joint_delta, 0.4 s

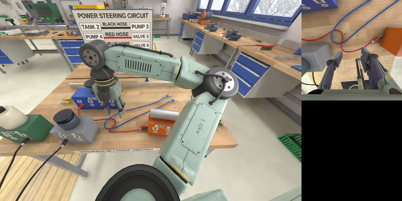R joints 60 109 -65 122 124 -99 -88, 561 52 148, -6 3 -100, -37 -93 -1, 52. Torso joints 617. Base. Head -16 44. Camera 235 -23 500, 69 -20 -69, -28 -96 0

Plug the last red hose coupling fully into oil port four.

R557520492526512551779486 B500500500
